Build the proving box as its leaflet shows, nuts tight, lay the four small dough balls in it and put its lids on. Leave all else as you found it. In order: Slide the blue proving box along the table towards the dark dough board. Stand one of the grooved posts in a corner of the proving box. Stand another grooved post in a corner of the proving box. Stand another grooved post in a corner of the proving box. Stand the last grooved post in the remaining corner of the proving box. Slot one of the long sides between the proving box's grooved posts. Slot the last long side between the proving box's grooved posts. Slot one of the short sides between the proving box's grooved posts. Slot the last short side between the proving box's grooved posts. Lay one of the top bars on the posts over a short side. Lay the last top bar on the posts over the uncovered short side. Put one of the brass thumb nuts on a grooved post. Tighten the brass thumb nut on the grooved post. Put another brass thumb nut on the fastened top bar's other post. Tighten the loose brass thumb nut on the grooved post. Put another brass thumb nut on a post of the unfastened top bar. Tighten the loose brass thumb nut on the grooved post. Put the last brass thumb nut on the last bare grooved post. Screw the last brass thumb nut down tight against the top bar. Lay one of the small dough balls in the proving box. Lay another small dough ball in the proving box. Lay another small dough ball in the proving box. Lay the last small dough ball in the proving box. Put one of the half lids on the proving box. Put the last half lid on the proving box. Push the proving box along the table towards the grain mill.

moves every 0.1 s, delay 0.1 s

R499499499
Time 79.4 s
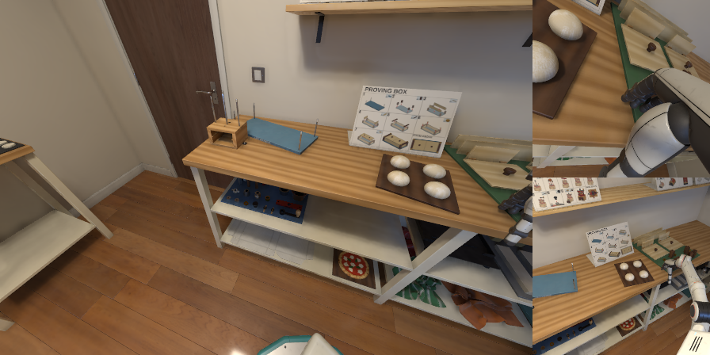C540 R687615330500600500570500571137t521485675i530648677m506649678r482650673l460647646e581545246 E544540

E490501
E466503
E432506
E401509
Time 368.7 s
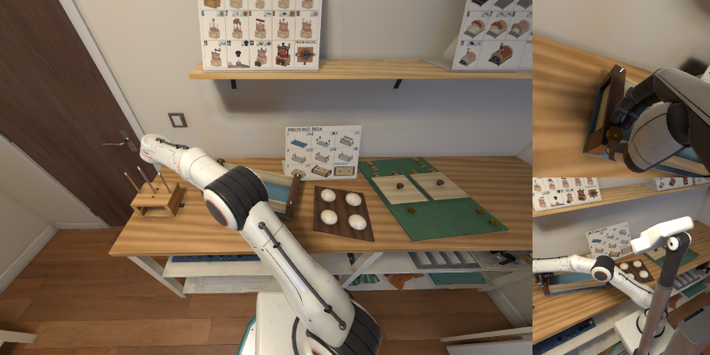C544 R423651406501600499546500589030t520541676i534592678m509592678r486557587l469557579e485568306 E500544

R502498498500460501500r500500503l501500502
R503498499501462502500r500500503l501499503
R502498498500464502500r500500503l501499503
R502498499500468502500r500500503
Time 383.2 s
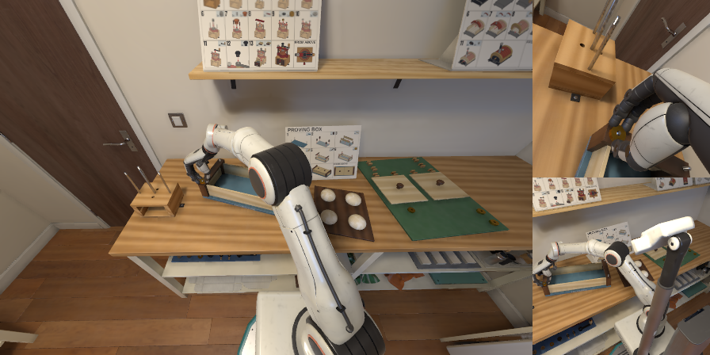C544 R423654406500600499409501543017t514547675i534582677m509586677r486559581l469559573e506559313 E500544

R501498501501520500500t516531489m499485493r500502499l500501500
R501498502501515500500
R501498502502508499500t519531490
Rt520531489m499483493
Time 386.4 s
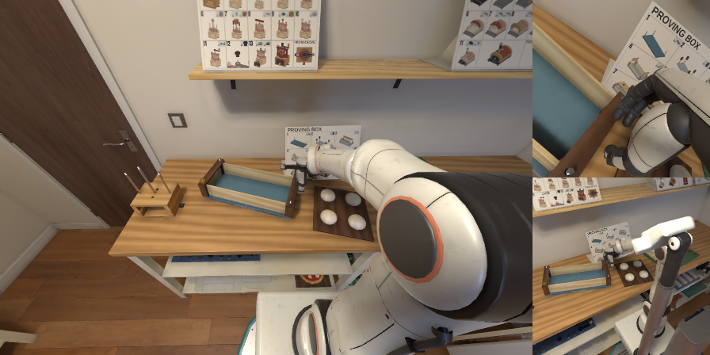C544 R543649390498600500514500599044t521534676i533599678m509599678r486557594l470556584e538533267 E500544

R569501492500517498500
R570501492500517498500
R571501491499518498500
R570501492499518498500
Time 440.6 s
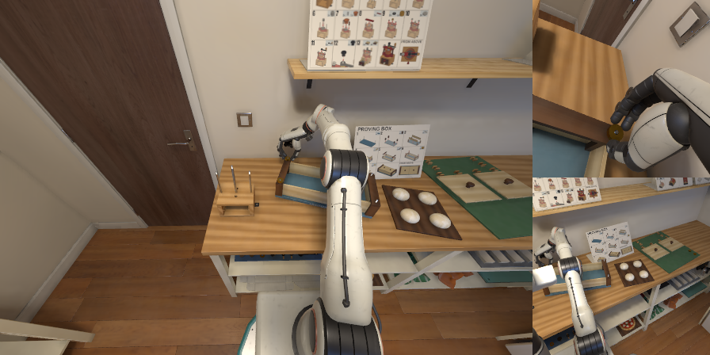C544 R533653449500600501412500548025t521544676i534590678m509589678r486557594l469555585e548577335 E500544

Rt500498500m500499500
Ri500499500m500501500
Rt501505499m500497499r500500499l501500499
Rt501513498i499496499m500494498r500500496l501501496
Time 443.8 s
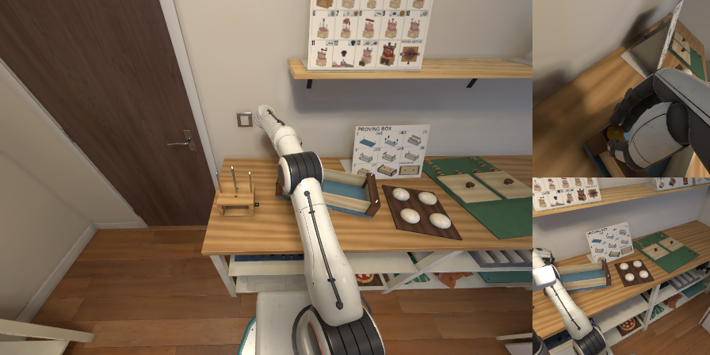C544 R532653448499600500598501519022t520544676i534588678m508587678r486560580l469559572e521579335 E500544

R500495499500476500500t500497500i500503500m500503500
R501494498501468500500t500498500
R501496498501464500500t501499500i500502500m500503500r500499502l501498503
R501498498501462501500r500498509l500498505
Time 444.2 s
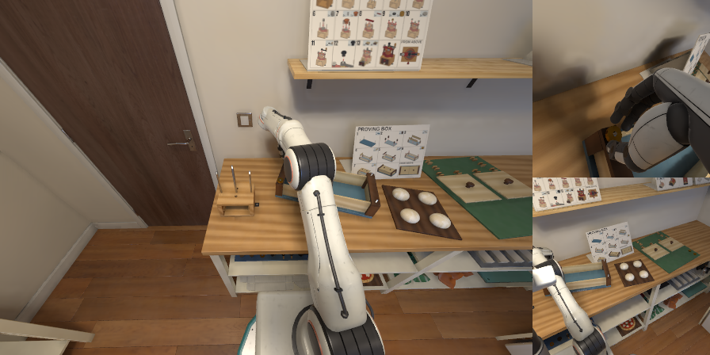C544 R532651448500600499585500553028t520542676i534591678m508590678r486560580l469559572e524568328 E500544

R501499498501462501500t501499500m501501500l501496505
R501498498501462501500i499500500r500499504l501498506
R501498498501466501500r500500503l501500505
R502498498501471502500r500500503l501500505
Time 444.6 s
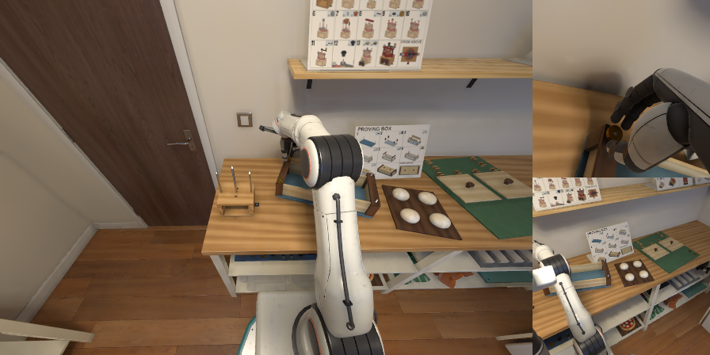C544 R532651448501600499543501590029t521541676i534592678m509592678r486557588l469555579e530557319 E500544

R502498499501474502500
R502498499501476502500r500500503l500500502
R502498499501477502500r500500503l500500502
R501499499501478502500
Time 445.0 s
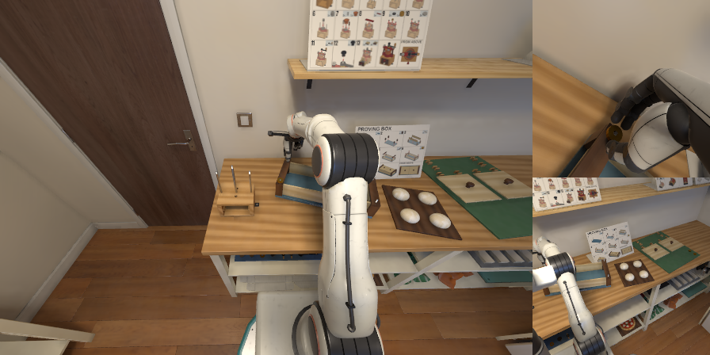C544 R532651448501600499506501600029t521541676i533592678m509592678r486557592l470556584e536554316 E500544

R501499499500478501500
R501499499500477501500
R501498500501475502500
R502499500500474502500
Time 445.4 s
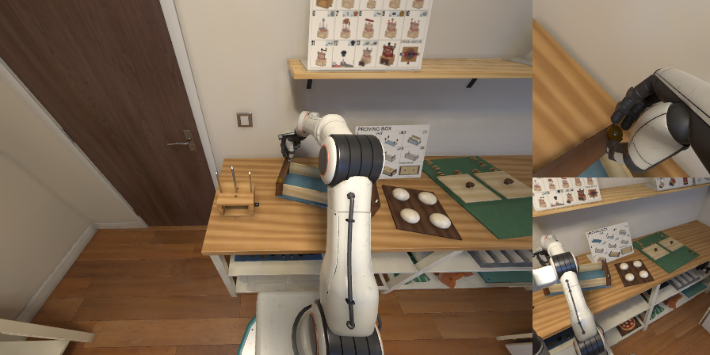C544 R532651448501600499472501596029t521541676i533592678m509592678r486557594l470555585e540556318 E500544

R501498499500472502500
R501499499500469502500
R501500500500466502500
R502503500499468502500
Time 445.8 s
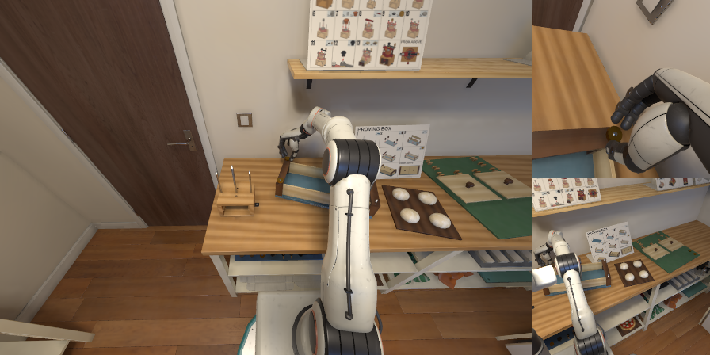C544 R532651448501600501433500574029t521541676i533592678m509592678r486557594l470555585e545563325 E500544

R501506499499474502500t500501501i500498500m500497500
R501505499499483501500t500504501i500495500m500494500
R499503499499492501500t500504500
Rt500506500i500495500m500499500
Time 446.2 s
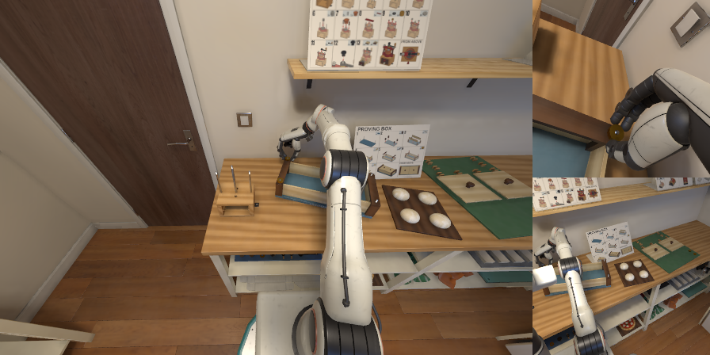C544 R532653449500600501412500548024t521543677i534589678m509588678r486557594l470555585e548577334 E500544

Rt501504499i500499500m500498499
Rt501511497i499497499m500495498r500500497l501501497
Rt502516495i499494498m499491497r500500496l501501496
R500500498500499500500t502518494i499492497m499491496r500500496
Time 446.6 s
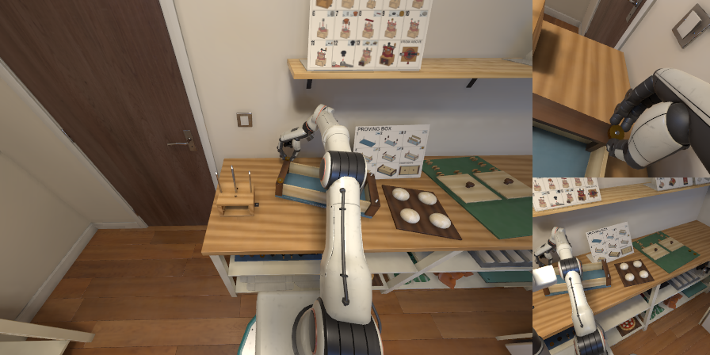C544 R532653449500600500412500547021t521545677i533587678m509588678r486557592l470556583e548578336 E500544

Rt502518495m499490496r500500496l501501496
Rr500500496
R500500499500503500500t502521494i498491497m500489496r500501496l500501497
R500500499500513500500t503531489i498486496m500484494r500501496l500501497
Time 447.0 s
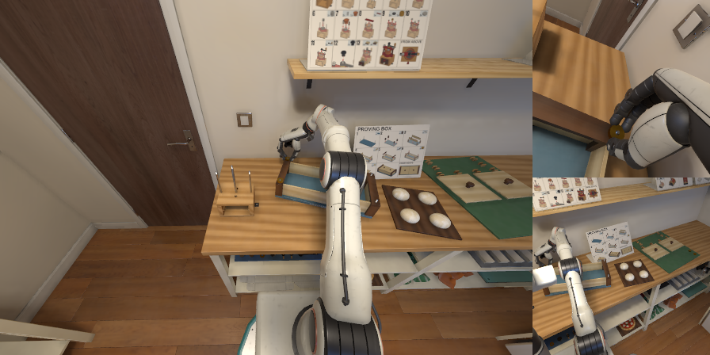C544 R532653448500600500412500547019t521546676i534586677m508587678r486557587l470557579e549579336 E500544

R499499499500524500500t503532488i497485495m500484493r500501496l500501497
R499499498500531500500t504533488r500501496l500501497
R499499498501534499500r499501497l500501497
R500499499501534499500
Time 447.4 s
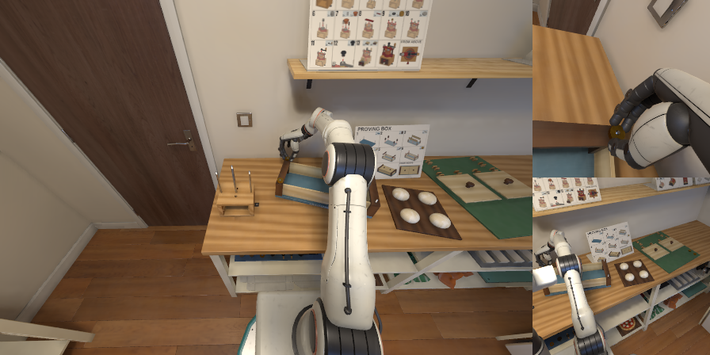C544 R532653448499600499435500576018t519547676i534585677m509586678r486559582l469559575e546568329 E500544

R500499499501530499500t507533488r499502498l500501498
R500499499501527499500
R500500499501524499500
R500499499501517499500
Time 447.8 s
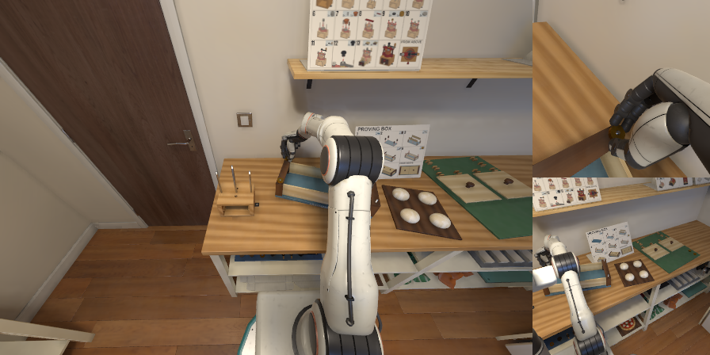C544 R532653448499600499473501596018t518547676i534585677m509586678r485560580l469560572e541558320 E500544

R500499499501508499500
hold
Rt510532488r500501499
hold
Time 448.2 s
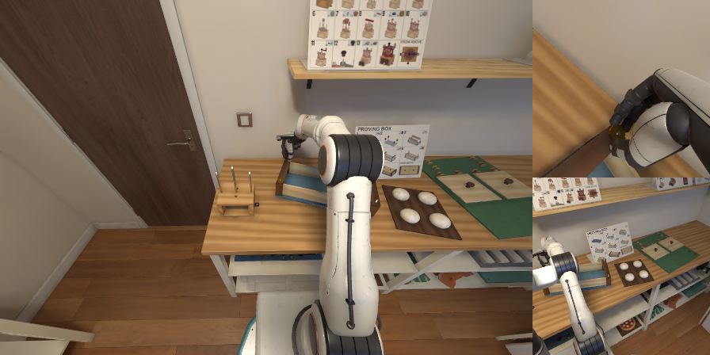C544 R532653448499600500484500599018t517547676i534585677m509587678r485560580l469560572e539556318 E500544

R501499499500504499500
R501499499500509500500
R501499499500513500500
R500499499500514500500t511532488
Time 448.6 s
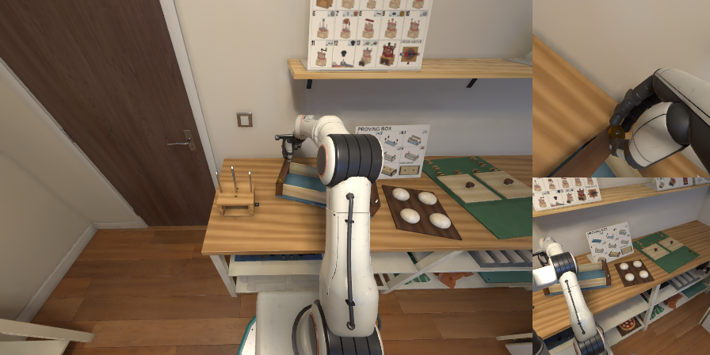C544 R532653448499600500492500600018t518547676i534585677m509587678r486561579l469560572e539555318 E500544

R500499499500515499500
R501499499500515499500
R501499499500515499500
R501499499500516499500
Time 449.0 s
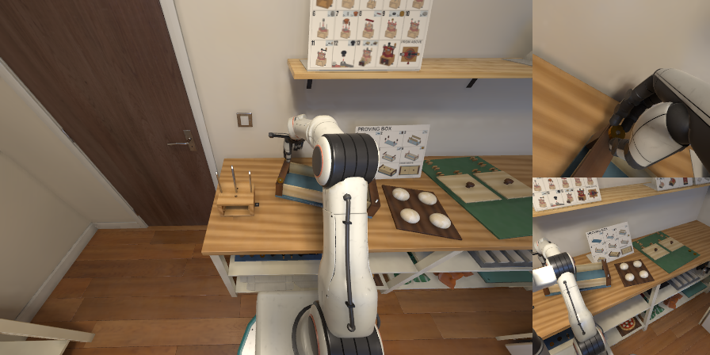C544 R532653448499600500513500599018t518547676i534585677m509587678r486561579l469560572e536555317 E500544

R501499499500517499500
R501499499500519500500t512532488i497485495m499483493
R501499499500515500500
Rt514532488m499482492
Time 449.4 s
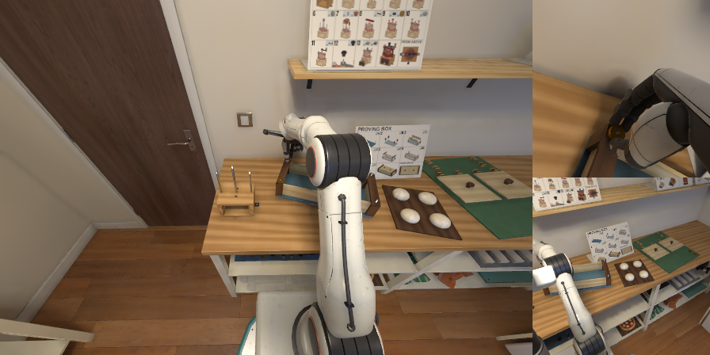C544 R532653448499600500537500593017t517547676i534584677m509587678r486561579l469560572e533555317 E500544

R502499499500502499500
R502499499
Rt514531489i496486495m498483492
R502499499500500500500t507515496i498493498m499491497
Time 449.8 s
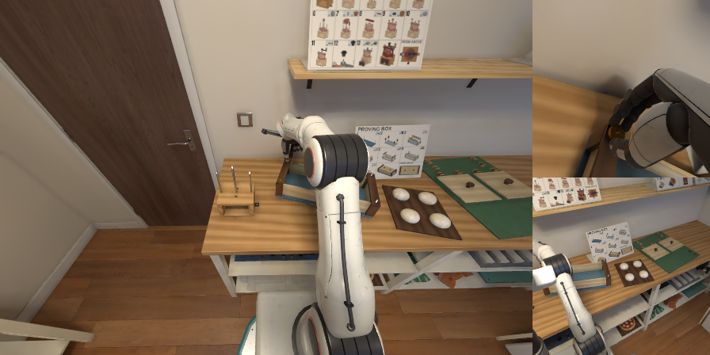C544 R532653448500600500539500592017t517547676i535584678m510587678r486561579l469560572e532555318 E500544

R502499499500497500500t500499500i500501500m501500500
R502498499500497500500m501501500
R502496499500498500500t500499500i500502500m500502500
R501494498500493501500t500499500i500501500m500502500
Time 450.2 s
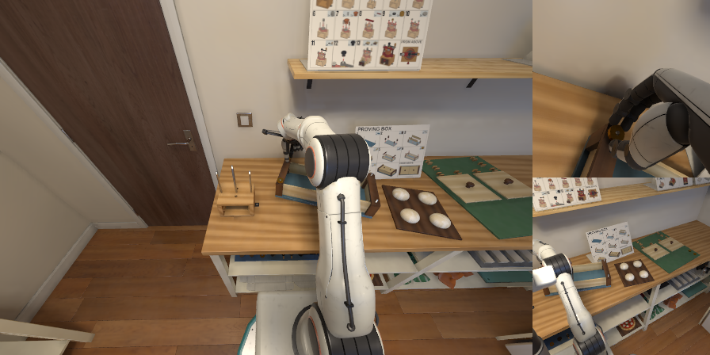C544 R532653448500600500535500594022t517545676i535586678m510589679r486561579l469560572e533555317 E500544

R501493498500484501500t500498500i500502500m500503500
R501495498500478500500t502496500i499505500m500503500r500499502l500499502
R501497499500477500500t503497500m500502499r500497509l501497507
R500498499500478501500t503498500r500498506l502495507
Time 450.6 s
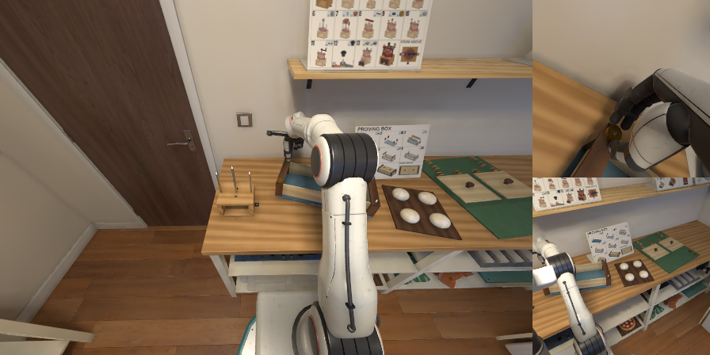C544 R532651448501600499511501599028t518542676i535591678m510592679r486560581l468559573e535554316 E500544

R501498499500479502500t502499500r500499504l501498507
R501499499500477502500m499500500r500497505
R501499500501476501500t501500500l500501504
R500499500501475502500r500499504
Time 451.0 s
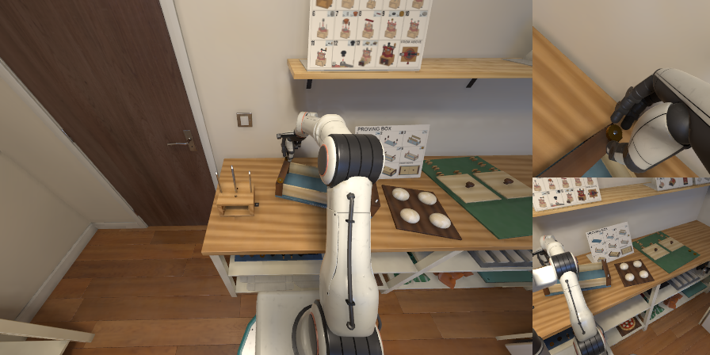C544 R532651448501600499478501598030t520541676i534592678m509592678r486556589l469556582e539555318 E500544

R500498500500473502500r500501502l501500502
R501498500500471502500r500501502l501499501
R501499500500466502500r500501502
R501500499500466502500
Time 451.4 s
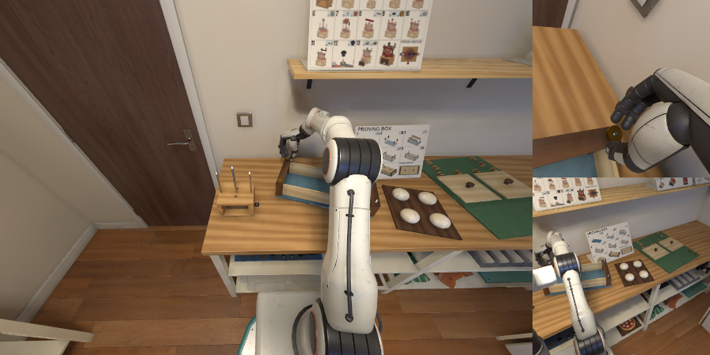C544 R532651448501600500441501581030t521541676i534592678m509592678r486556593l470556584e544561323 E500544

R500504500500469502500
R500505499500476501500t500504500i499495500m500496500
R500505499499486501500m500495500
R499502499499493501500t500504500i500495500m500495500
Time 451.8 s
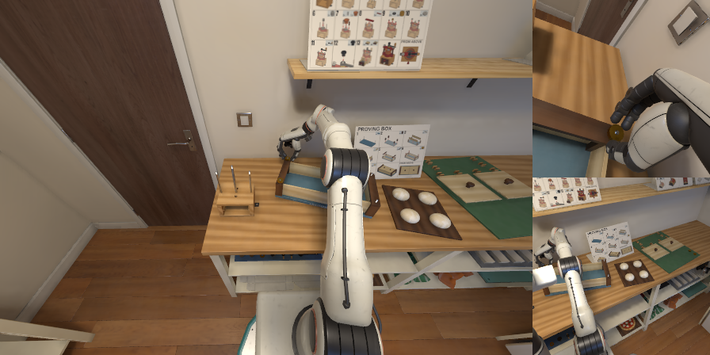C544 R533653448501600501413500550026t521543676i534590678m509590678r486557594l470555584e548575333 E500544

Rt500500501i500499500m500499500
Rt501509497i499495498m500497498r500500499l500500499
Rt502522493i498490496m500491496r500500496l500501497
Rt504533488i498484495m500486494l501501496
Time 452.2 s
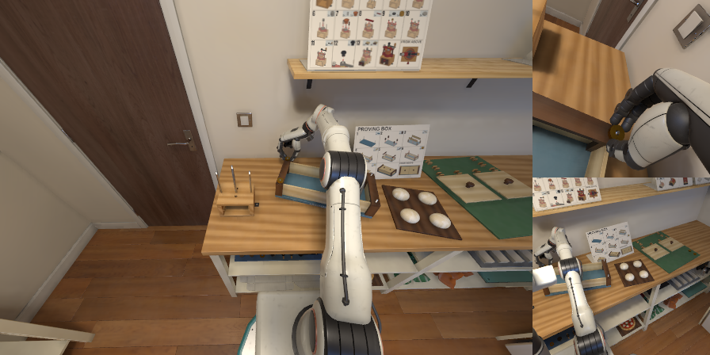C544 R532653448500600500412500547022t521545676i533587678m509587677r486557593l470555584e548578336 E500544

Rt504531489i498485495r500500496l501501496
R499499499t504531489i497484495m499486494r500500496l501501497
R499499499500504500500r500500496l501501497
R499499499500515500500r500501496l500501497
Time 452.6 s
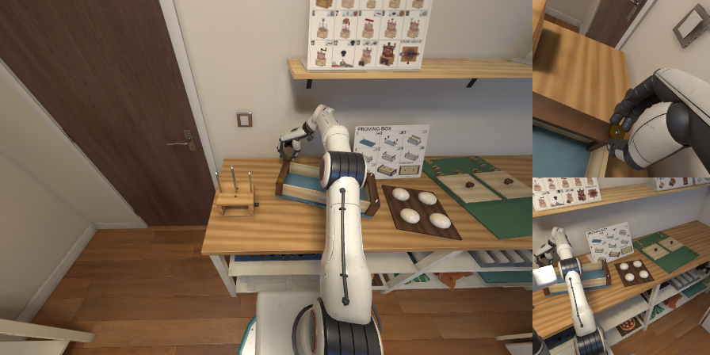C544 R532653448500600500412500547020t521546676i534586678m509586677r486557587l470557579e548579336 E500544

R500499499500525500500i498485495r500501496l500501497
R500499499501529500500
R500499500501529499500t508532488i498488495r499501496l500501497
R501499500501527499500
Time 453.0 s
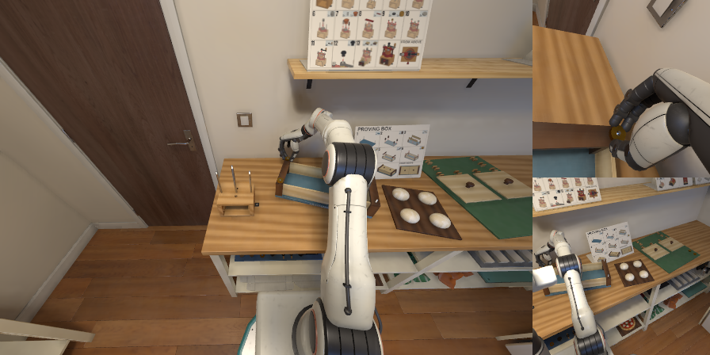C544 R532653448499600499430500572019t516546676i534583677m509588677r486558583l470558575e546567329 E500544

R501499500501525499500
R501498500501522499500t511531489i497490497m499484494r500502499l500501499
R501498500501521499500
R502498500501519498500t514530489m500483493r500502499l500500499
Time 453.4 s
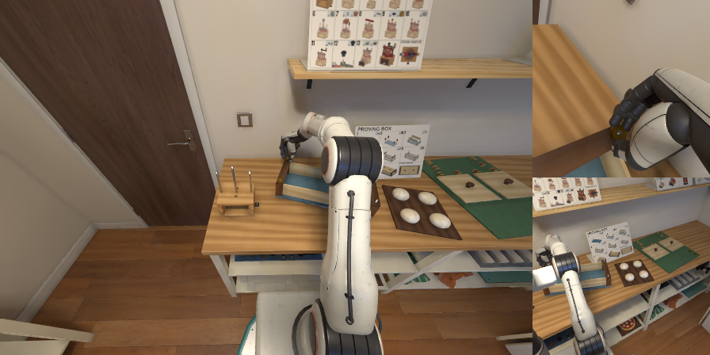C544 R532654448498600499465500594016t514548675i534582677m508588678r486559580l469560573e542559322 E500544

R502498501501516498500
Rt516530489r499501499
hold
Rt518531489
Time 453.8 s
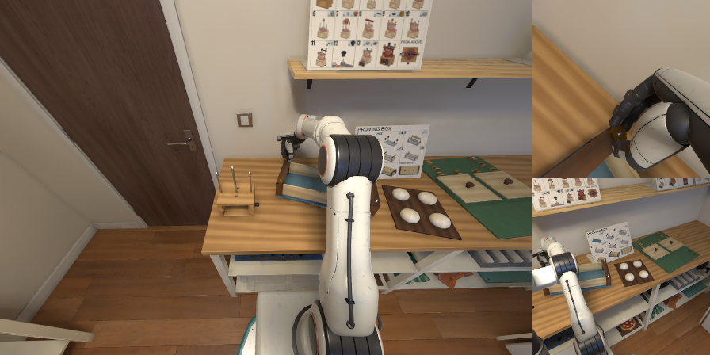C544 R532653448499600500481500598017t514548675i534582677m509589678r486561579l468559572e540556319 E500544

hold
Rt511519495i498494498m499489496
R503498500500498500500t502503499i500499499m500498499
R503498500500496500500t500499500i500501500m500501500
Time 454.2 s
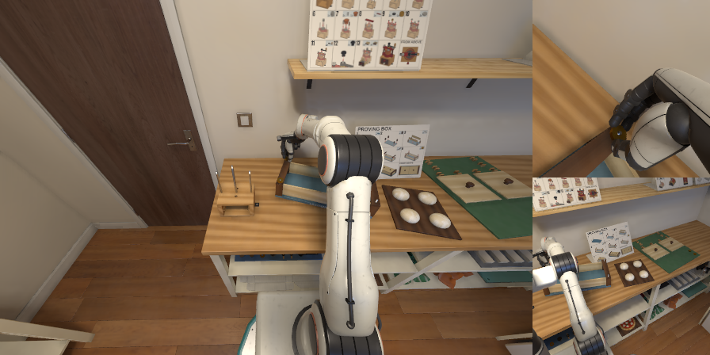C544 R532653448500600500480500598017t514547675i534582677m509589678r485561579l468559572e539556319 E500544

Rt500499500i500502500m500501500
Rt500499500i499502500m500502500
Rt500498500i499502500m500503500
Rt503494500i499507500m500505500r500499502l501498503
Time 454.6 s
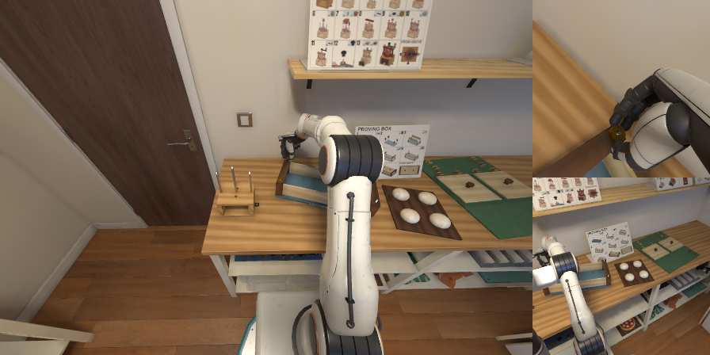C544 R532653448500600500477500597023t514544675i534586677m509591678r485561579l468559572e540556319 E500544

Rt505494501i499508501m500503500r500499505l500499505
Rt506496501i500508501r501496507l501497508
Ri500503501r500498508
R500495499t503500500r500500506l501500504
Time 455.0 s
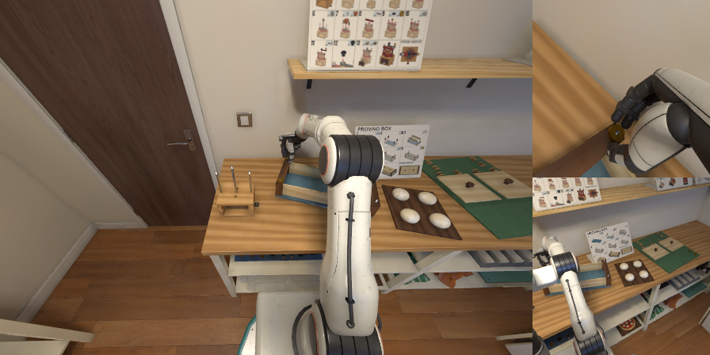C544 R532653448500600500478500597035t519538676i534595678m509595678r486557586l469556579e540556319 E500544

R500485498i500499500r500500506l501500502
R501478490r500500503l501500502
R502481472r500500503l500500502
R503490454l500500502
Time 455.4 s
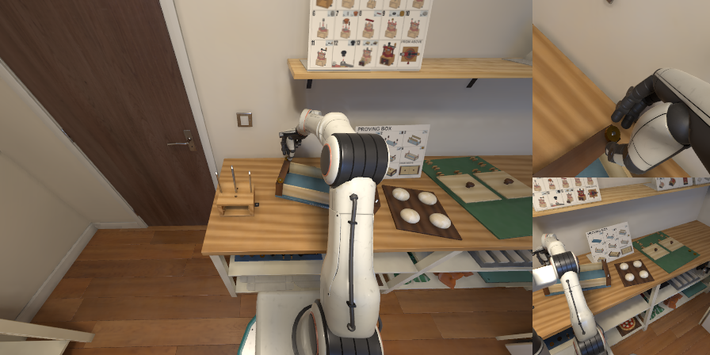C544 R532647445500600500478500597035t521539676i534595678m509595678r486557592l470556582e540554316 E500544

R503496443r500500501
R503499439l501499501
R502501438
R502500441
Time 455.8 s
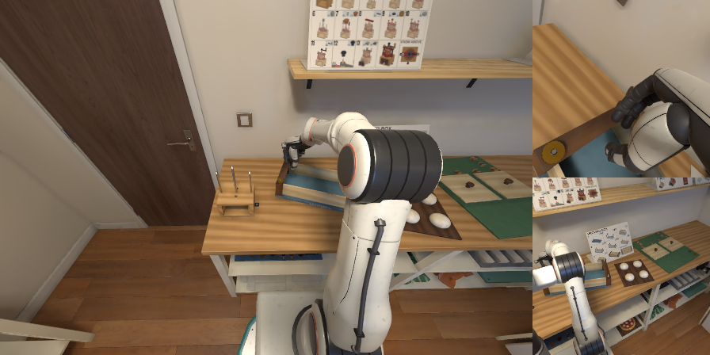C544 R533646422500600501478499598035t521539676i534594678m509595678r486557594l469556584e540542297 E500544

R502500450
R503500461
R502501472
R501500484
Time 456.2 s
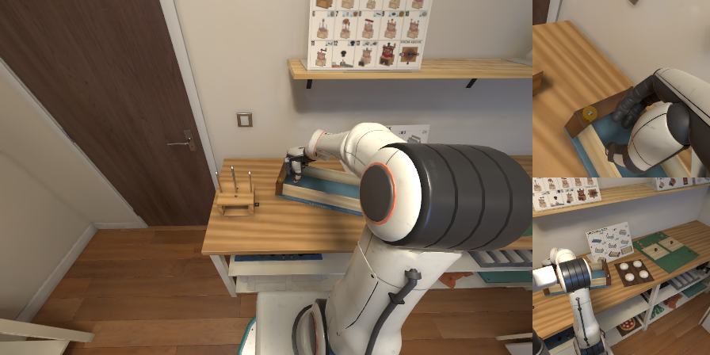C544 R533646402500600501478499598035t521539676i534594678m509595678r486557594l470555584e539535279 E500544

R501500493
hold
hold
hold
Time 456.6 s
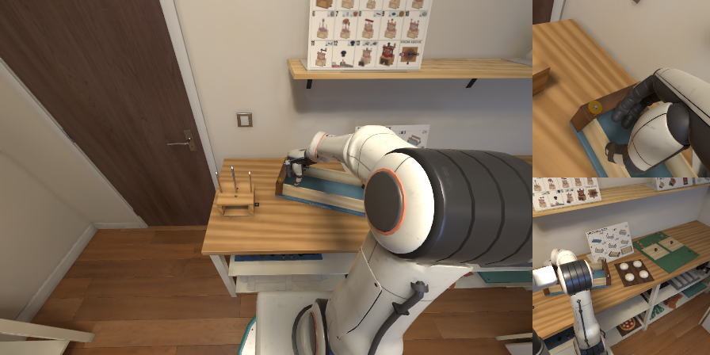C544 R533646400500600500478500597035t521539676i534594678m509595678r486557594l470555584e539535276 E500544

B500499500
B500495500
B500487500
B500479500
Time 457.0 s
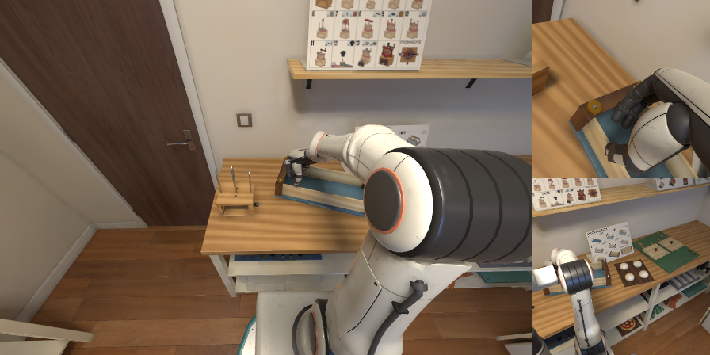C544 R534646400500600500478500597035t521539676i534594678m509595678r486557594l470555584e539535276 E500544

B501472500
B501465500
B501459500
B500452501
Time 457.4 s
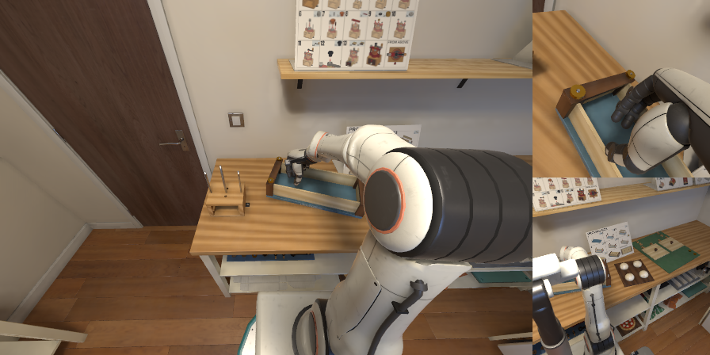C544 R534646400500600500478500597035t521539676i534594678m509595678r486557594l470555584e537535276 E500544

B500447501
B501441500
B501438500
B501434500
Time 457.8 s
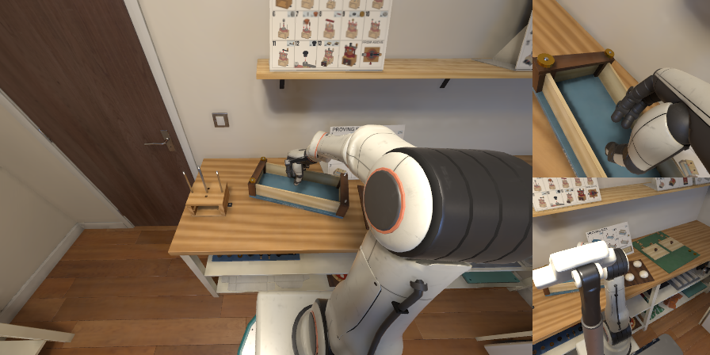C544 R534646400500600500478500597035t521539676i534594678m509595678r486557594l470555584e535535276 E500544

B501432500
B501429501
B501428501
B501427500
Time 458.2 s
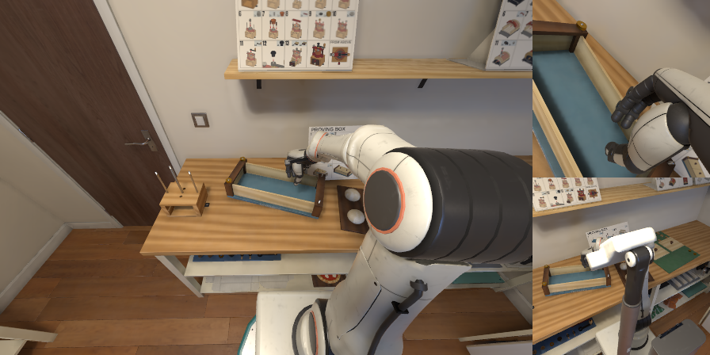C544 R533646400500600500478500597035t521539676i534594678m509595678r486557594l470555584e535535276 E500544

B501428500
B501430500
B501432500
B501434501
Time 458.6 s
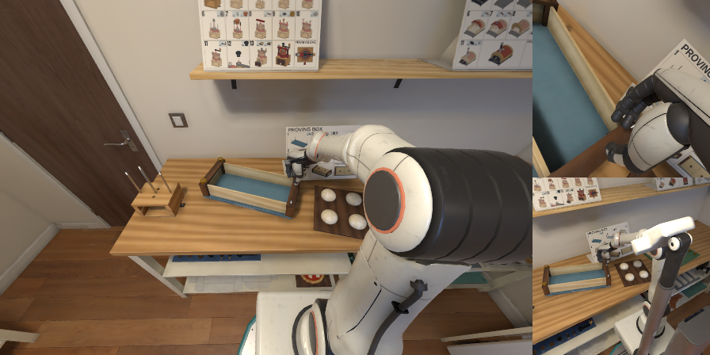C544 R534646400500600500478500597035t521539676i534594678m509595678r486557594l470555584e535535276 E500544

B501438501
B501442500
B501447500
B501453500
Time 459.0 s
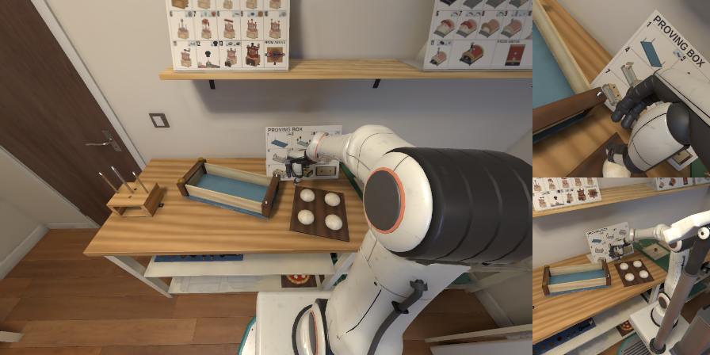C544 R533646400499600500478500597035t521539676i534594678m509595678r486557594l470555584e535535276 E500544

B501458500
B500465500
B500472501
B500480500
